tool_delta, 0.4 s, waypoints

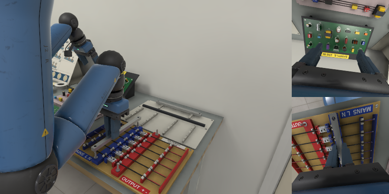R -88 351 509, 0 100 0, -84 0 55, 13. L -255 237 929, 27 87 42, -82 -3 57, 94. Base. Camera 1223, 2 40 92, 100 -5 0

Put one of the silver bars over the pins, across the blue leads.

R500500502500500500487 L500500500 B500500500
